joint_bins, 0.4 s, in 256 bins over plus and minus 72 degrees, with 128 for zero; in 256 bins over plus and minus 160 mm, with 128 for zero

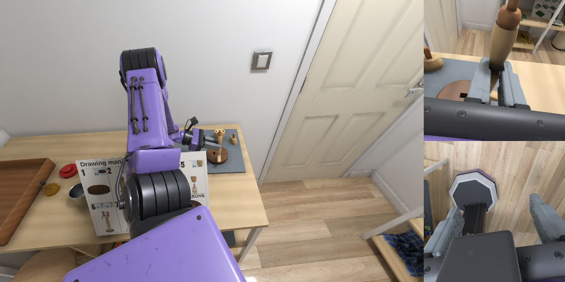R joints 170 -18 -20 112 45 -78 -5, 435 -300 371, 0 0 -100, 0 -100 0, 94. L joints 155 58 -58 104 97 -85 40, 355 520 145, 83 -44 -34, -47 -88 0, 16. Torso joints 826. Base. Head 62 47. Camera 88 71 722, 32 61 -73, 88 -47 0

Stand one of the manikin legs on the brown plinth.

128 128 128 128 128 128 128 255 123 129 134 119 128 128 135 0 127 128 128 128 128 128
